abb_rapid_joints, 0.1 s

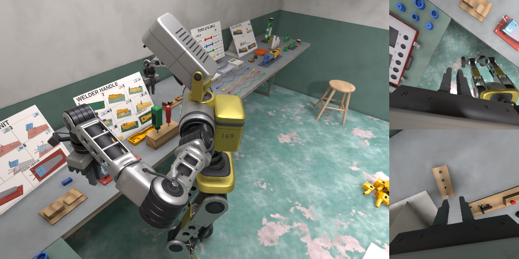R joints 82 88 -96 73 -86 77 29, 342 -615 88, 0 0 -100, -71 -71 0, 26. L joints 146 72 -122 115 -66 104 25, 340 330 317, 0 0 -100, -28 -96 0, 13. Torso joints 434. Base. Camera 74 830 883, -2 -81 -59, -100 -2 6
T_ROB_R: MoveAbsJ [82.5,88.3,-96.3,72.8,-86.0,76.9,28.9], vmax, fine, tool0;
T_ROB_R: g_MoveTo 25.7;
T_ROB_L: MoveAbsJ [145.9,72.1,-121.6,115.2,-66.3,103.6,24.8], vmax, fine, tool0;
T_ROB_L: g_MoveTo 13.4;
Set_torso [433.8];
Set_base [0.0,0.0,0.0];

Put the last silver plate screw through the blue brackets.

T_ROB_R: MoveAbsJ [80.2,86.1,-97.4,74.0,-85.9,73.3,32.3], vmax, fine, tool0;
T_ROB_L: MoveAbsJ [145.9,72.0,-121.5,115.2,-66.3,103.7,24.9], vmax, fine, tool0;
